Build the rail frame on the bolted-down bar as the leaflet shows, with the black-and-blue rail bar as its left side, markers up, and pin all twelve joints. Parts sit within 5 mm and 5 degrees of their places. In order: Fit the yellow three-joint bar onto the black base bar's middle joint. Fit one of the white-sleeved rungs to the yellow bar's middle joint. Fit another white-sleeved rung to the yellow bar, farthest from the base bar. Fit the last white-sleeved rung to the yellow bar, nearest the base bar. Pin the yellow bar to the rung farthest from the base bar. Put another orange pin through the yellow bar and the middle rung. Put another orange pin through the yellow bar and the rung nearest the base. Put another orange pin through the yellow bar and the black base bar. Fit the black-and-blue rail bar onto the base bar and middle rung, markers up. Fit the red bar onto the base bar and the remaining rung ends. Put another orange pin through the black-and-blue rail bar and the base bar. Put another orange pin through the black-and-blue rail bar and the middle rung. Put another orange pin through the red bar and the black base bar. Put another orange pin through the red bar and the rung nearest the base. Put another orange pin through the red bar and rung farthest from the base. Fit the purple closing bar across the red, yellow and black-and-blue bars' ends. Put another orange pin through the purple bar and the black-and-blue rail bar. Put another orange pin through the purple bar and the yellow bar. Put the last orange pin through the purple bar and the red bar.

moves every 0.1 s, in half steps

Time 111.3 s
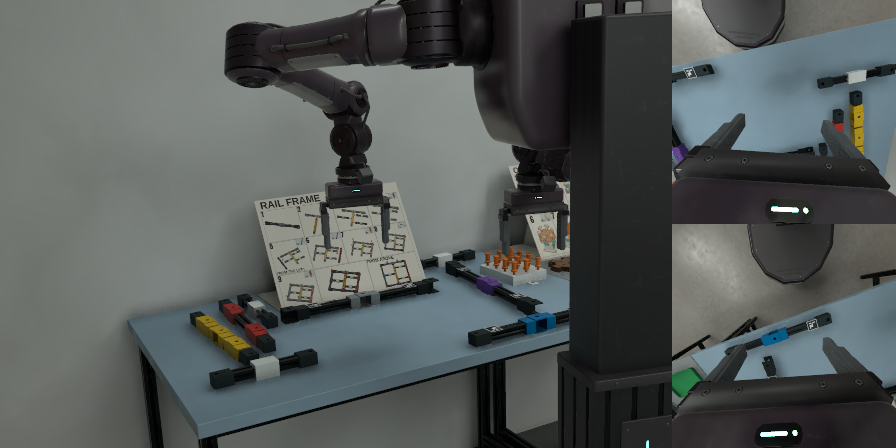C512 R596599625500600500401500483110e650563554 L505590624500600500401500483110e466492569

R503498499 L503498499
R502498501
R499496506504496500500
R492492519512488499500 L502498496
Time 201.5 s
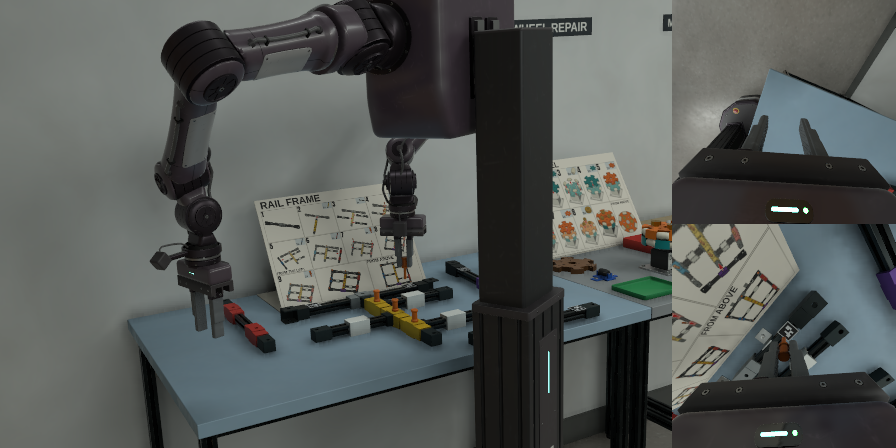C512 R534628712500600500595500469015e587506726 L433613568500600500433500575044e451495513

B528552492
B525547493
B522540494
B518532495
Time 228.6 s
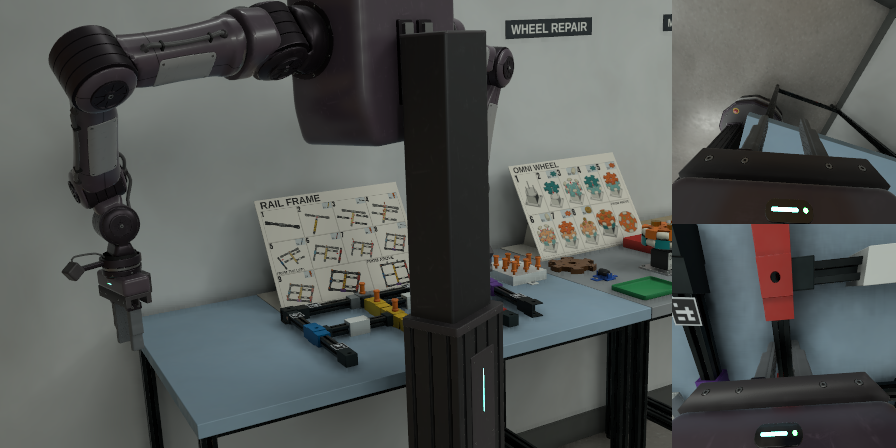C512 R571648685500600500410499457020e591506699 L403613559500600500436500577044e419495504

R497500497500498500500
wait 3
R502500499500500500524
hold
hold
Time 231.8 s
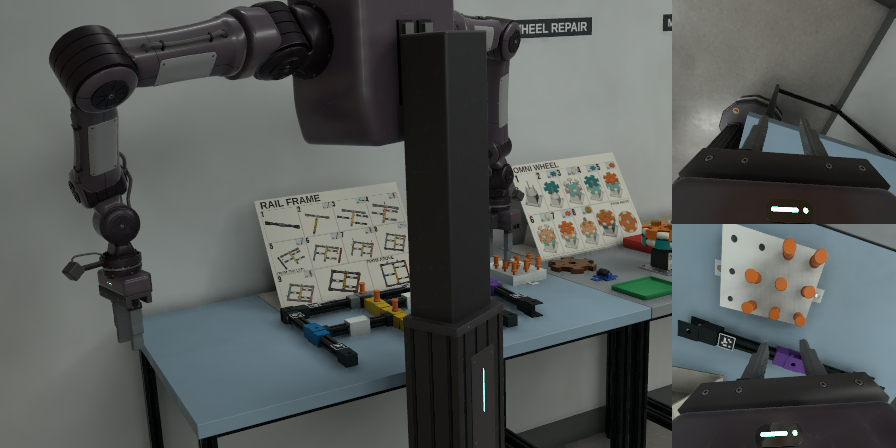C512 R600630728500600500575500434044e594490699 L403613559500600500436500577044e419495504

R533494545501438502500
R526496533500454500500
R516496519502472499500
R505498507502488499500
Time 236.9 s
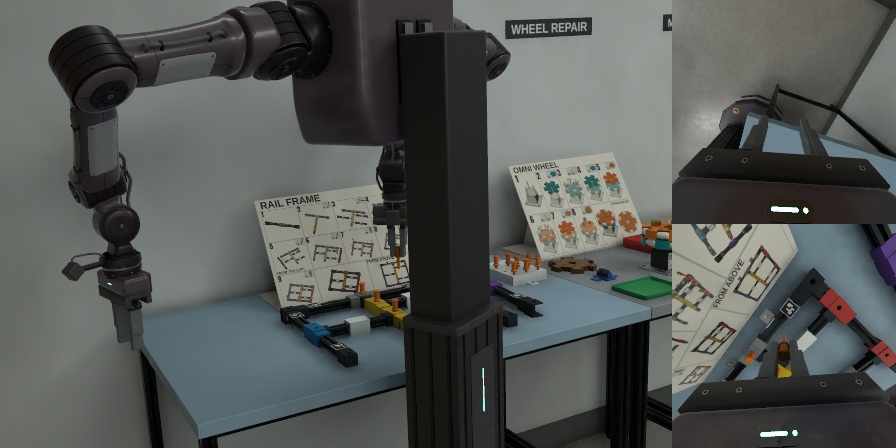C512 R530619705500600500594500466015e589500702 L403613559500600500436500577044e419495504

R404492458e448562516
R402496459e439566515
R402498459
R404502458
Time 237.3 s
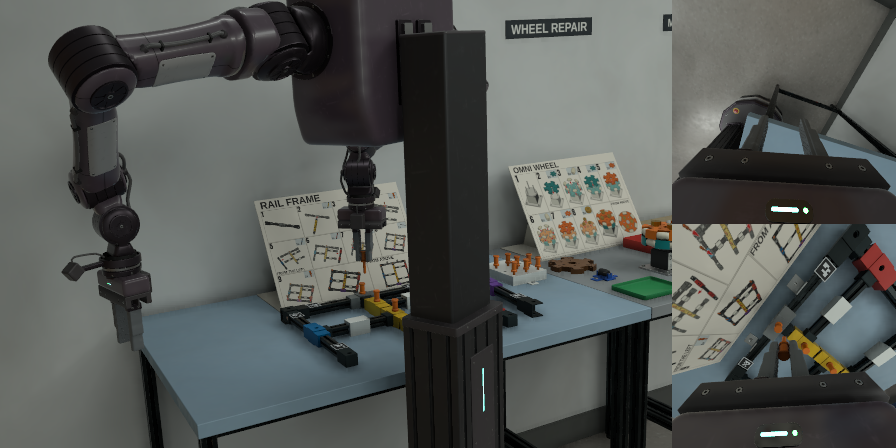C512 R508618696500600500594500466015e577514705 L403613559500600500436500577044e419495504

R405506460
R405510460
R404512458
R404514458
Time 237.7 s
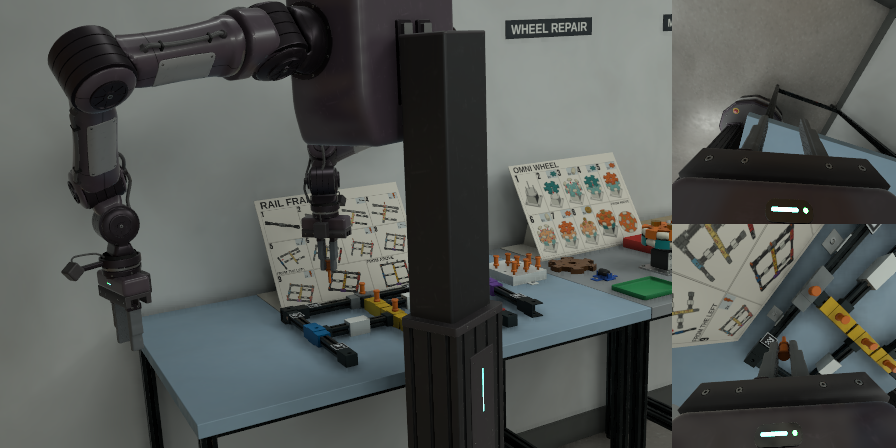C512 R486621687500600500594500466015e558528704 L403613559500600500436500577044e419495504

R407516459
R410520462
R417524464
R440528474
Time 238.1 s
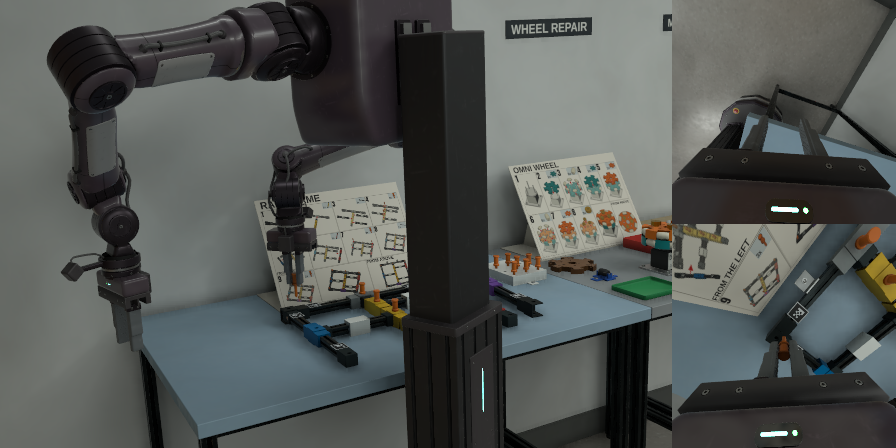C512 R466626679500600500594500466015e537536698 L403613559500600500436500577044e419495504

R464530486
R487518494
R499504498
hold
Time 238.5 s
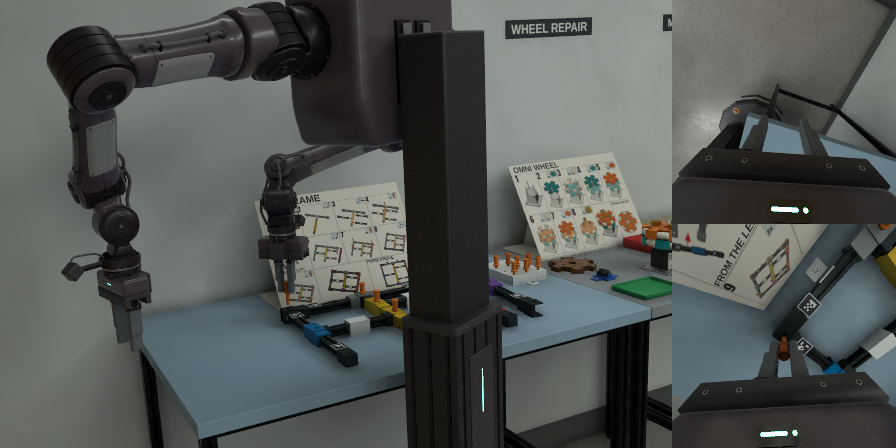C512 R463629678500600500594500466015e532538696 L403613559500600500436500577044e419495504

hold
hold
hold
hold
hold
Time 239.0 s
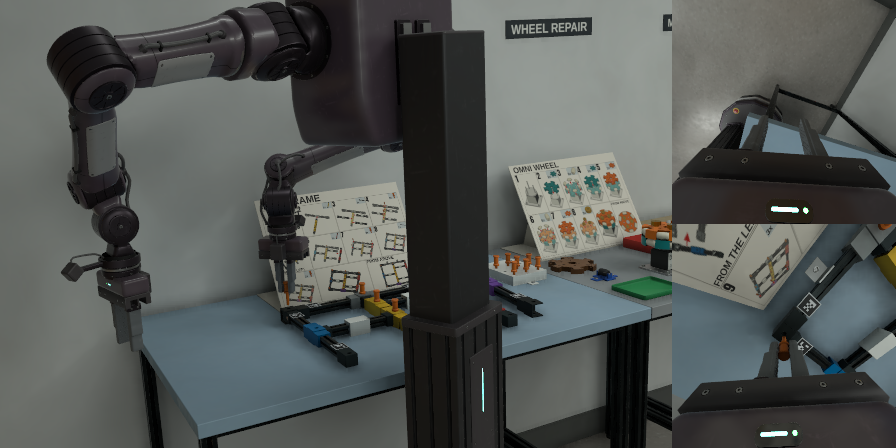C512 R463629678500600500594500466015e533538696 L403613559500600500436500577044e419495504

hold
R505506502
R508516503
R505520502
R503522501
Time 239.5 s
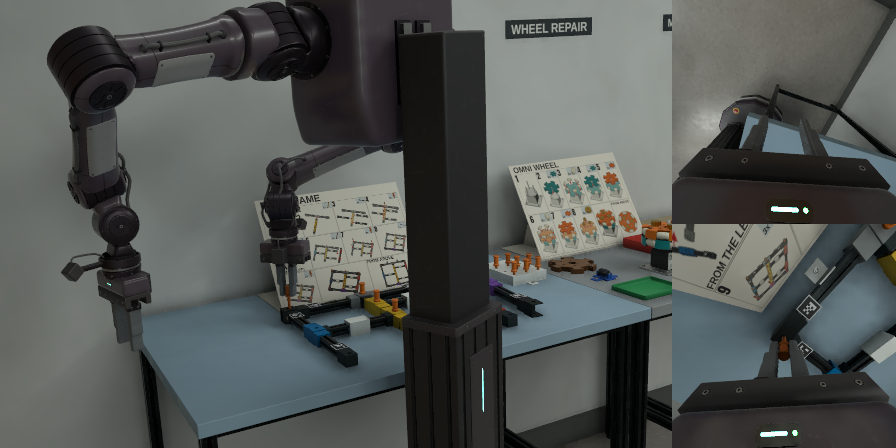C512 R463632678500600500594500466015e533538695 L403613559500600500436500577044e419495504

R503526501
R504528500
R504526500
R504520500
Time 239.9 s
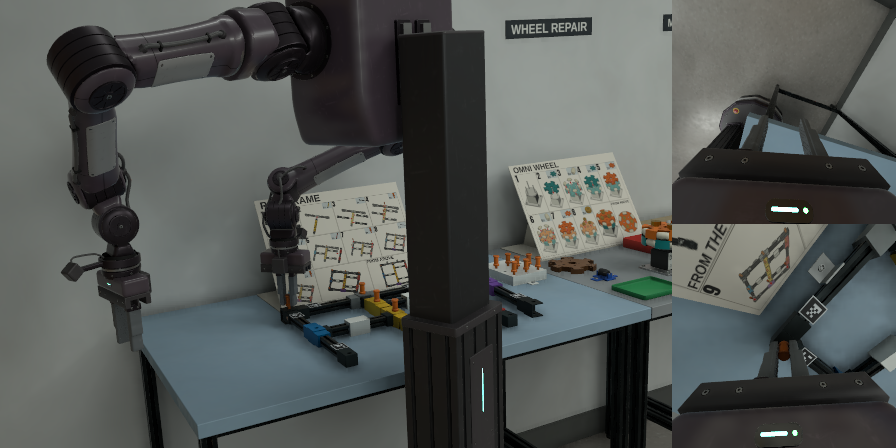C512 R463638678500600500594500466015e532540693 L403613559500600500436500577044e419495504

R504510500
hold
R504502500
hold
R504502500500500500510
hold
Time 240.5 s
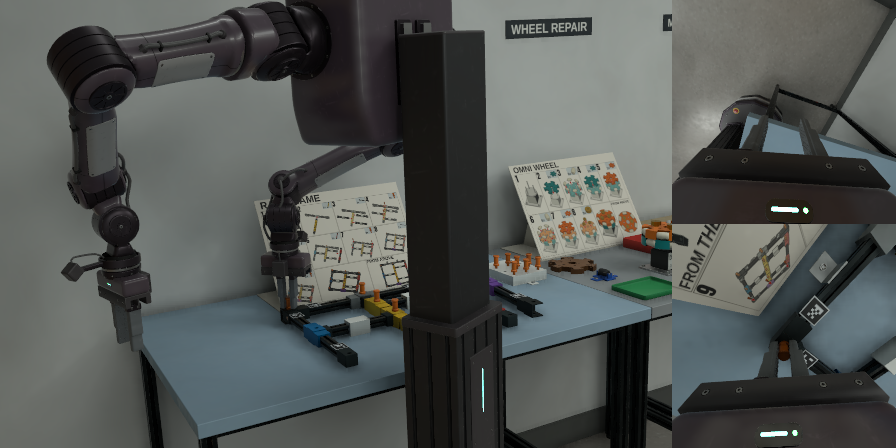C512 R463639678499600500594500466015e532540693 L403613559500600500436500577044e419495504

hold
hold
R502494499
R502474499
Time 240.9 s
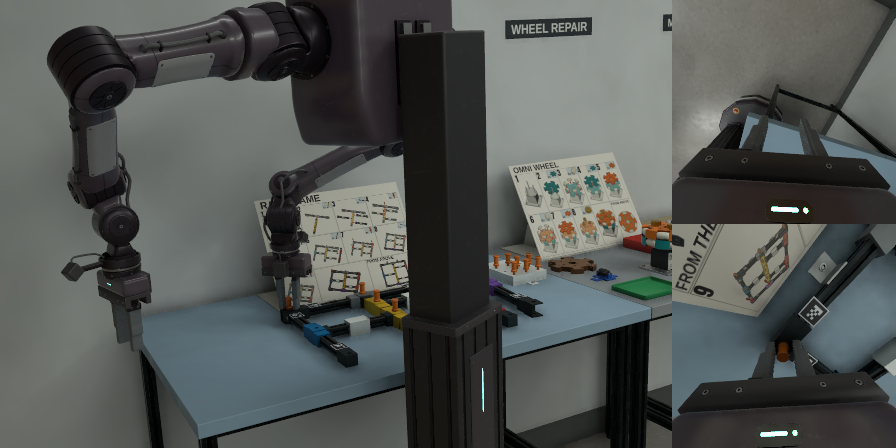C512 R464639678500600500594500466025e532540693 L403613559500600500436500577044e419495504

R503454501
R508448505
R519452510
R545462521
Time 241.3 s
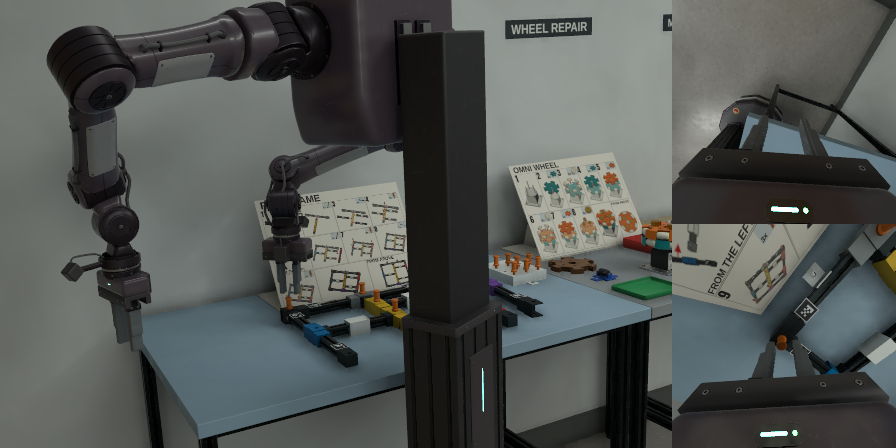C512 R465629679499600500594501466025e535537697 L403613559500600500436500577044e419495504

R571474533
R591488542
R597496546
R597498546
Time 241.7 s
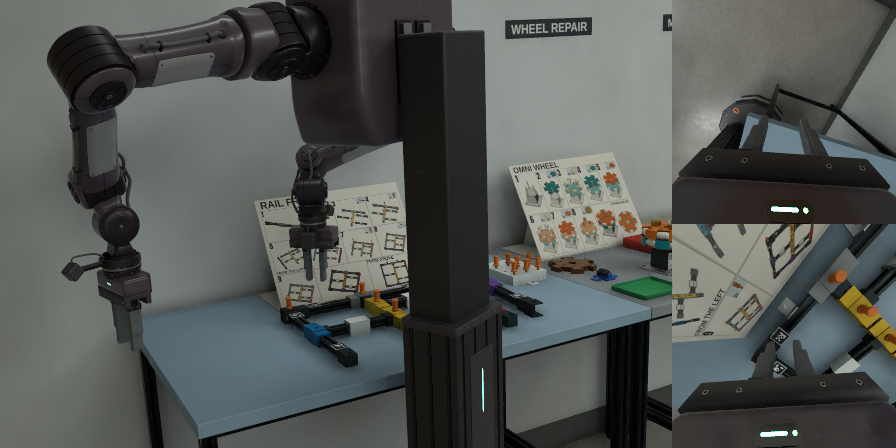C512 R483626688500600500594500466025e553531702 L403613559500600500436500577044e419495504

R597500546
R597500546
R597500544
R597500546
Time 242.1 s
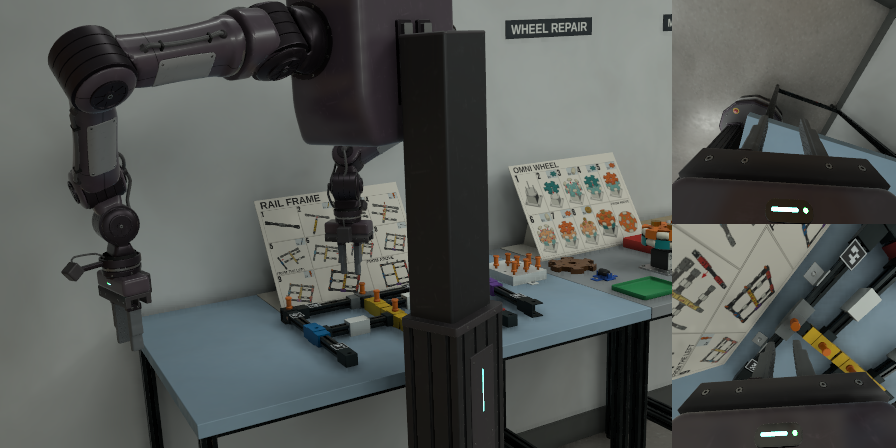C512 R504626698500600500594500466025e571521704 L403613559500600500436500577044e419495504

R597500546
R597498546
R597498546
R597500546
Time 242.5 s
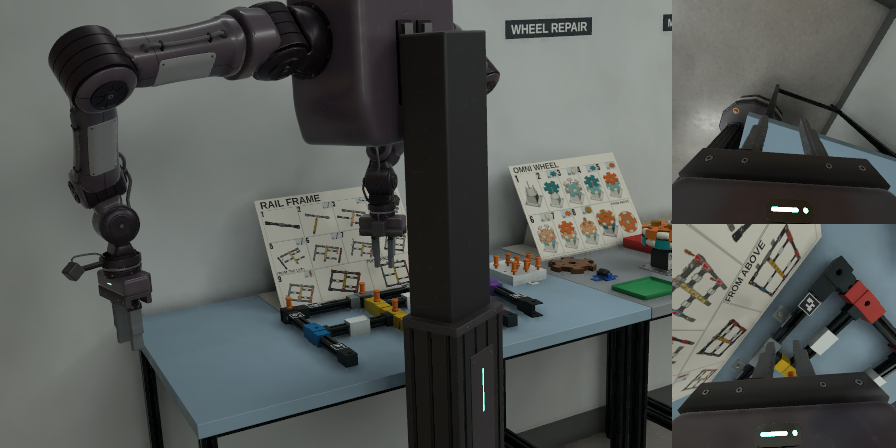C512 R526626708500600500594500466025e584508703 L403613559500600500436500577044e419495504

R597500544
R597498546
R597498546
R597500546
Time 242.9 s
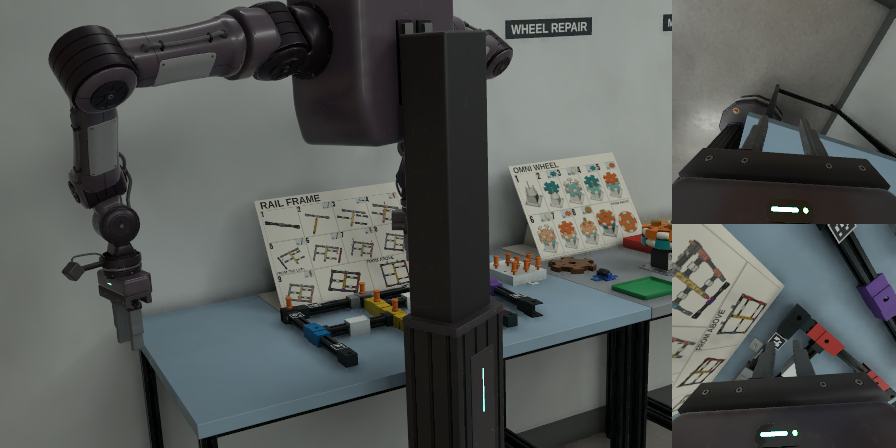C512 R547626719500600500594500466025e591497701 L403613559500600500436500577044e419495504

R597500544
R597498544
R595498545
R597498544
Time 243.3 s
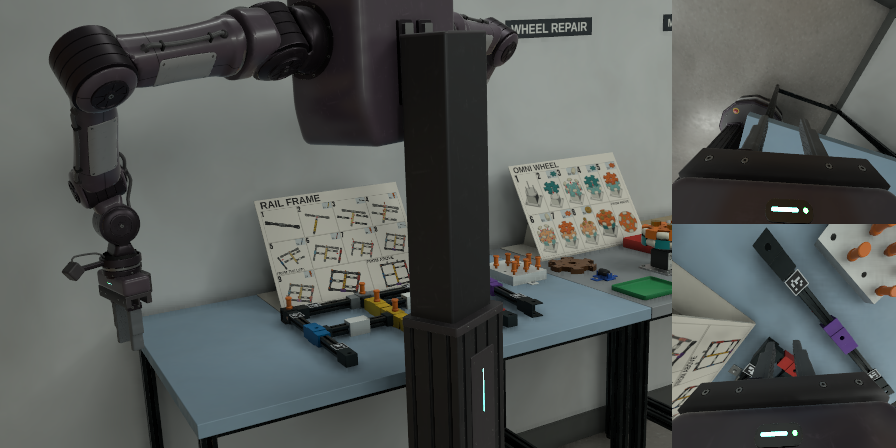C512 R568626729499600500594500466025e593491700 L403613559500600500436500577044e419495504

R597498544
R597498544
R596500542
R589508541
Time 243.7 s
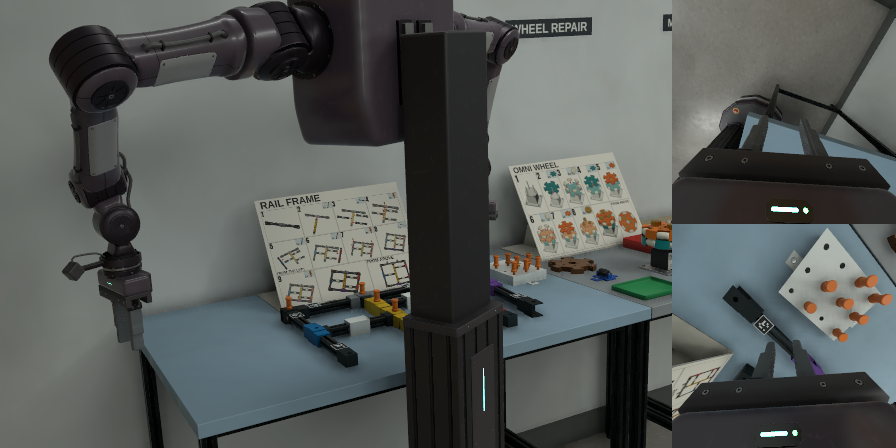C512 R589626739499600500594500466025e593491700 L403613559500600500436500577044e419495504

R580518535
R553530525
R528542511
R510548503
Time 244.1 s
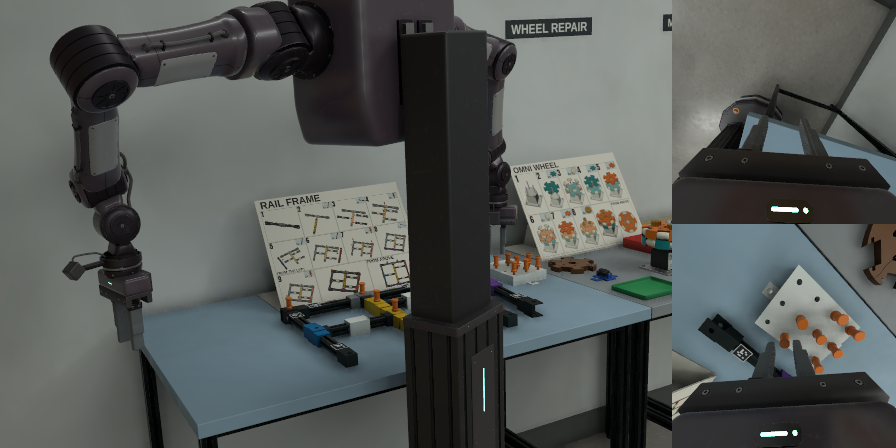C512 R602633745499600499594500466025e592502700 L403613559500600500436500577044e419495504

R502544499
R499526498
hold
hold
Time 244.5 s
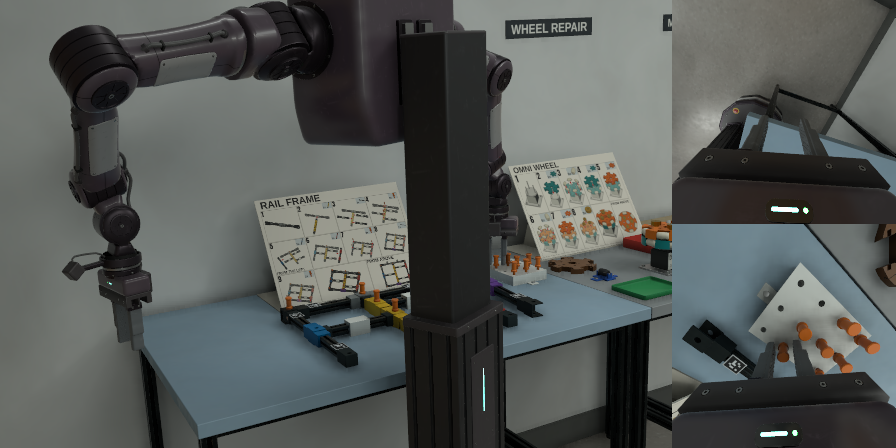C512 R602639745499600500594500466025e589509699 L403613559500600500436500577044e419495504

hold
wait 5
R499498496500500500475
hold
hold
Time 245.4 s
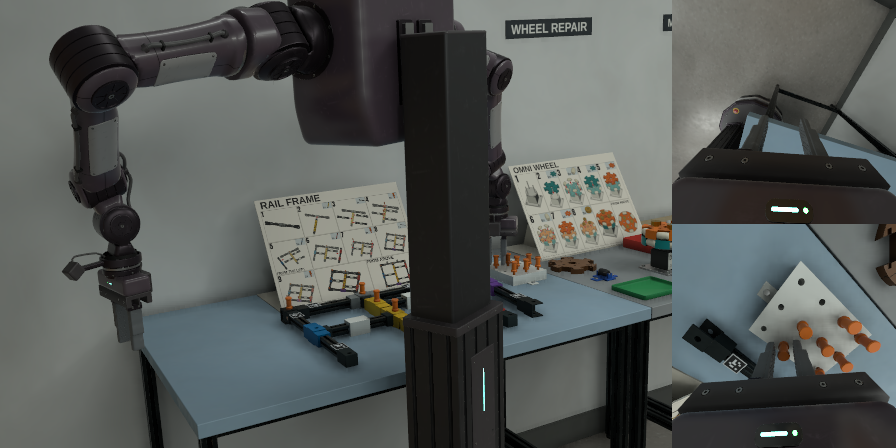C512 R602639745500600500594500466025e590508699 L403613559500600500436500577044e419495504

hold
hold
hold
hold
hold
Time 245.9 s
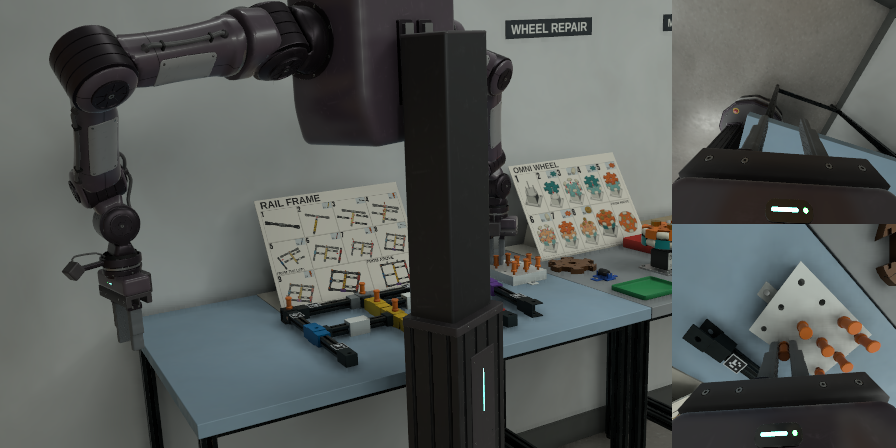C512 R602639745500600500594500466015e590508699 L403613559500600500436500577044e419495504

R501486497
R502464499502500499500
R499448496
R495444491
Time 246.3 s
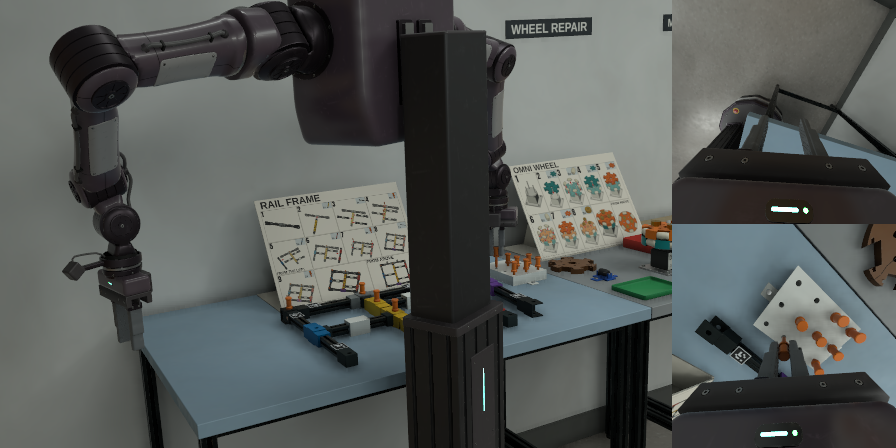C512 R602631745500600501594500466015e592501700 L403613559500600500436500577044e419495504

R476452477
R451466457
R432480441
R424490431
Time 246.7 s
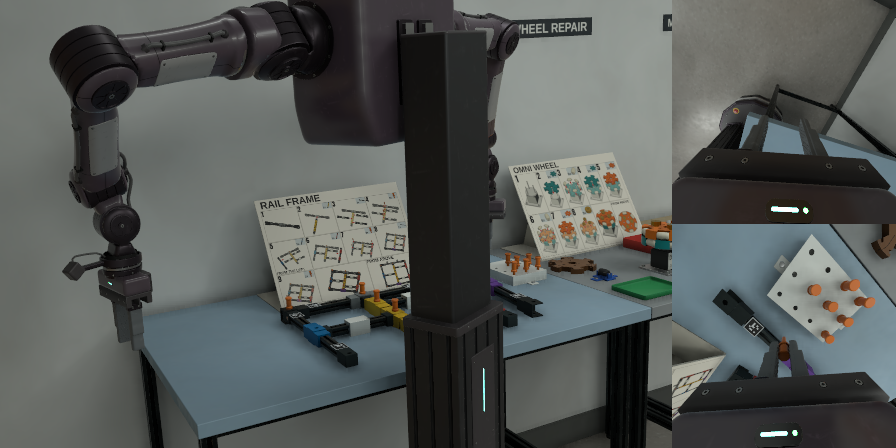C512 R590625735500600501594500466015e594488699 L403613559500600500436500577044e419495504

R420496428
R419498429
R419498429
R419500429
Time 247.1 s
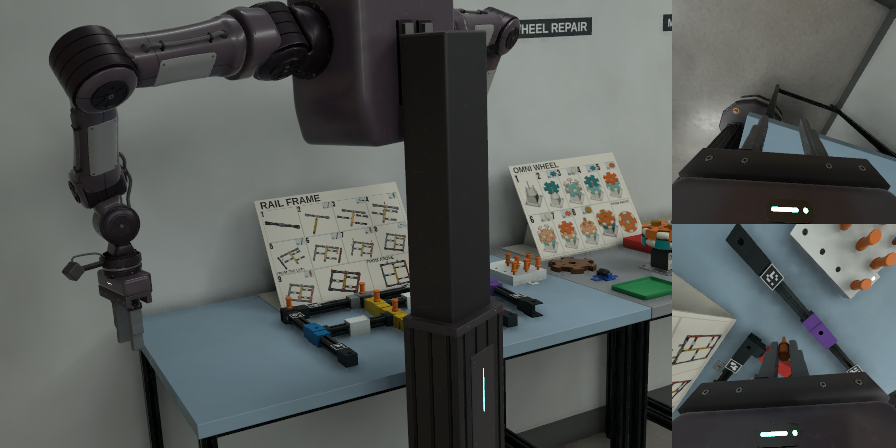C512 R572624719500600501594500466015e594485699 L403613559500600500436500577044e419495504

R417500429
R416500428
R419498429
R420500428
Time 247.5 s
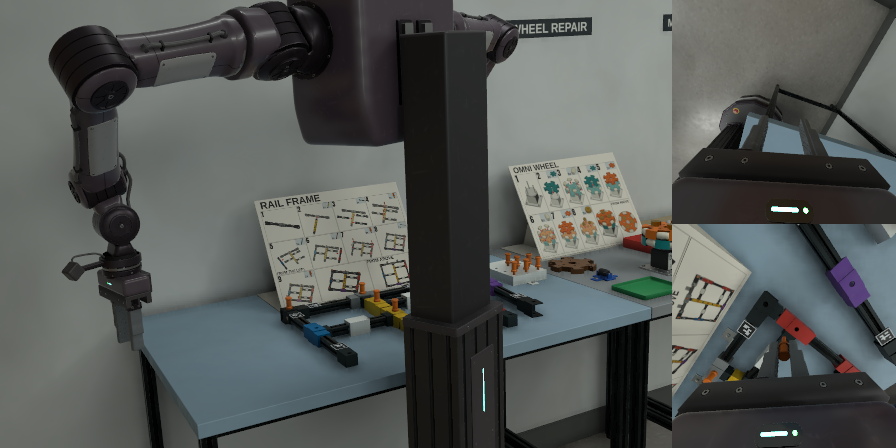C512 R553624704500600500594500466015e593489700 L403613559500600500436500577044e419495504

R419500429
R419500429
R419498429e474556510
R419500429e464562512
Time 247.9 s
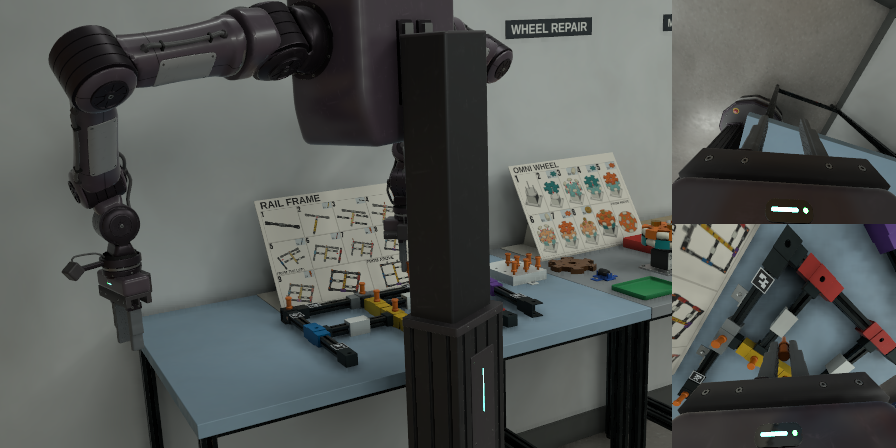C512 R535624688500600501594500466015e590501701 L403613559500600500436500577044e419495504

R416498432e460572507
R420500428
R420500428
R419500429
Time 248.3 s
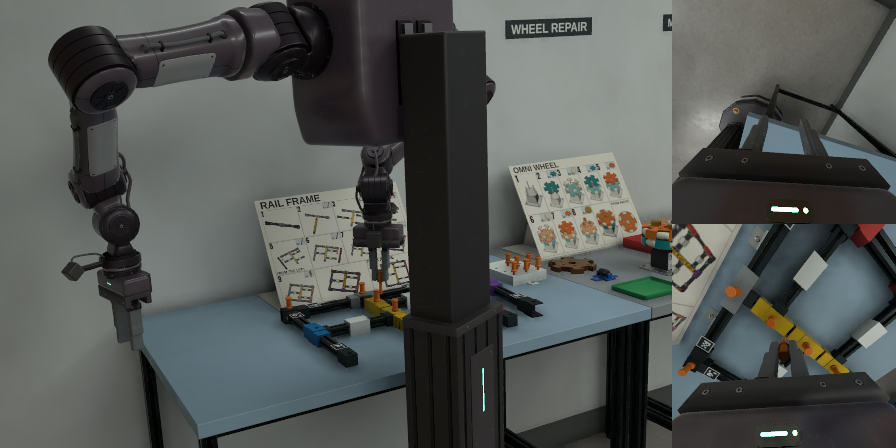C512 R516624673500600500594500466015e580517702 L403613559500600500436500577044e419495504

R420500428
R419498429
R419498431
R419500431
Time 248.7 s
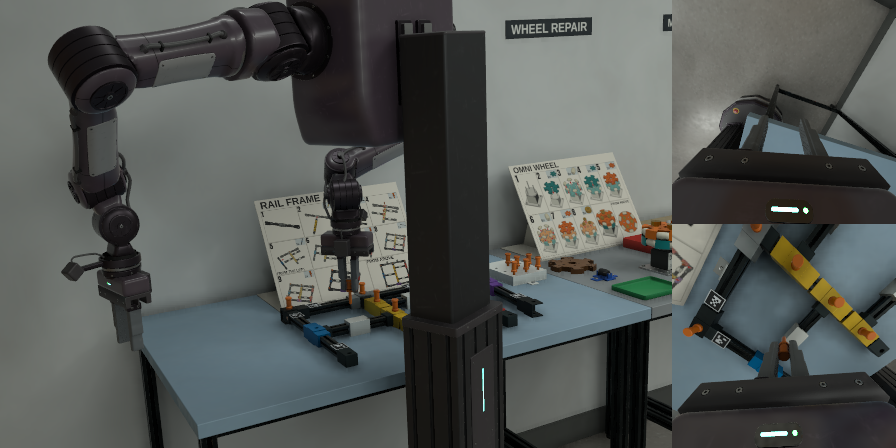C512 R498624657500600500594500466015e562535698 L403613559500600500436500577044e419495504

R421504430
R422508432e401546461
R437514443
R459522462
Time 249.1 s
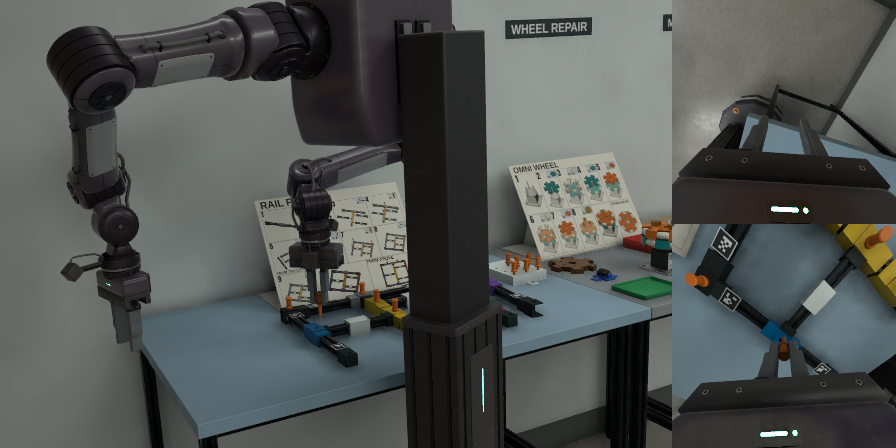C512 R482627643500600500594500466015e542546689 L403613559500600500436500577044e419495504

R482522481
R496510495
R502502499
hold
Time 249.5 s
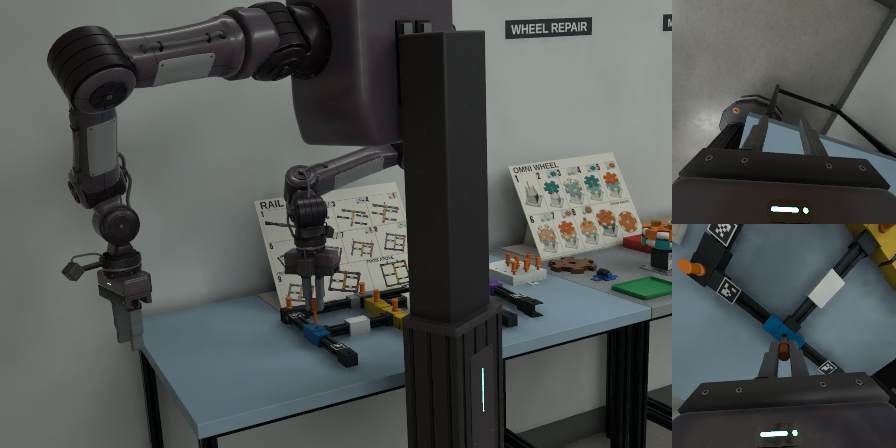C512 R481629642500600500594500466015e540547687 L403613559500600500436500577044e419495504

hold
hold
hold
R503500503
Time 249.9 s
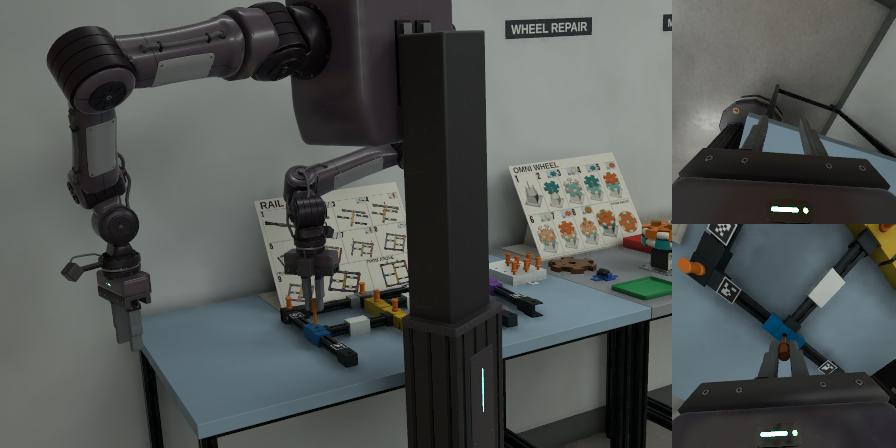C512 R480629642500600500594500466015e540547687 L403613559500600500436500577044e419495504

hold
hold
hold
R504504499
R504510499
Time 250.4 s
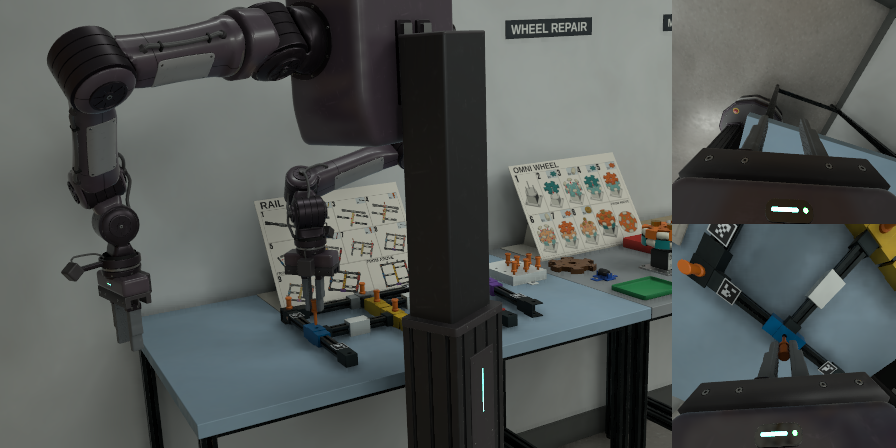C512 R481630642500600500594500466015e540547687 L403613559500600500436500577044e419495504

R504518499
R502522499
R502526499
R504528500
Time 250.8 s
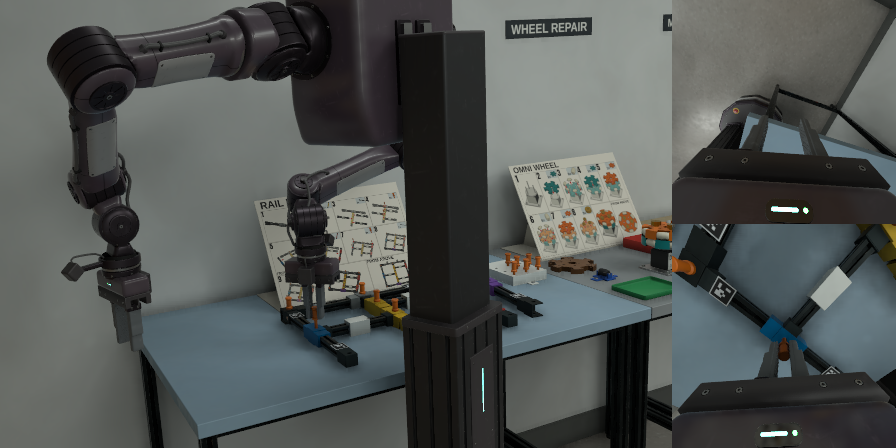C512 R481635642500600500594500466015e540548686 L403613559500600500436500577044e419495504

R504526500
R503520501
R502510499
hold
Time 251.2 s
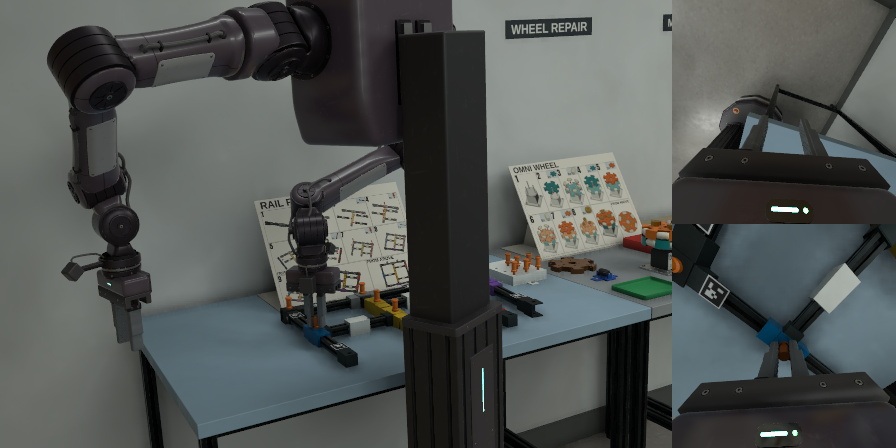C512 R481639642500600500594500466015e540548686 L403613559500600500436500577044e419495504

hold
R502502499500500500510
hold
hold
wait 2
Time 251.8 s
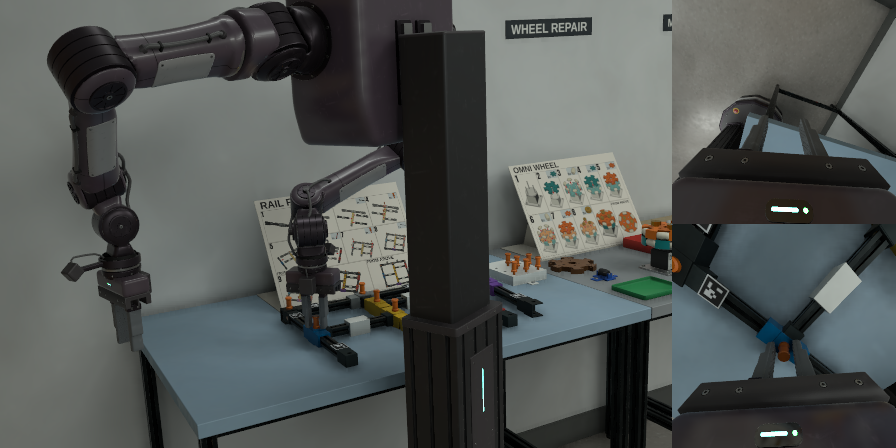C512 R481639642500600501594500466025e540548686 L403613559500600500436500577044e419495504

hold
R503494501
R503476501
R503458501498500501500
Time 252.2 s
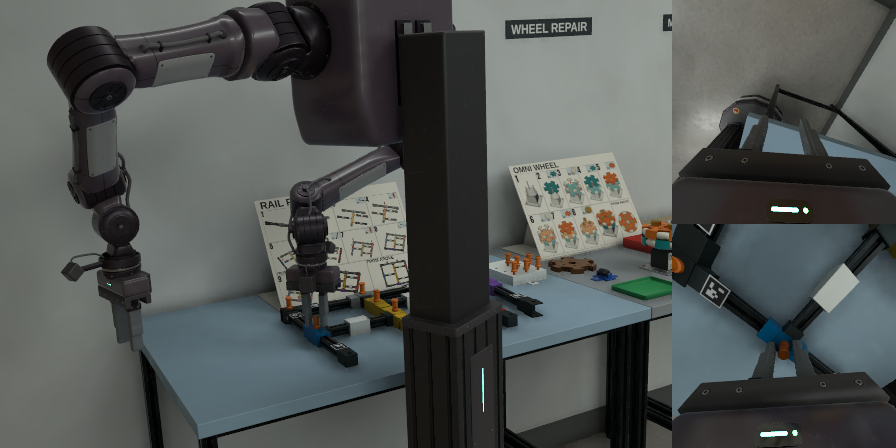C512 R481637642500600500594500466025e540548686 L403613559500600500436500577044e419495504

R508452505
R516452513
R534462532500502500500
R552476551500504500500
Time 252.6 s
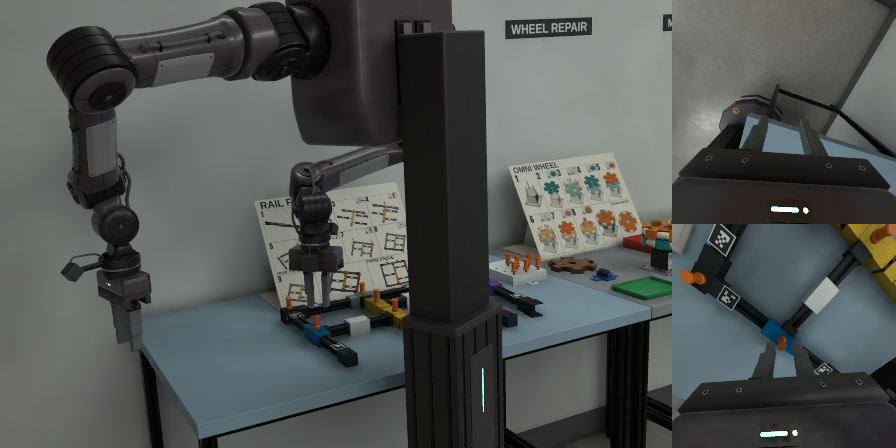C512 R484627645500600500594500466025e545545690 L403613559500600500436500577044e419495504

R566490564500504500500
R573498572
R575500572500504500500
R575500572
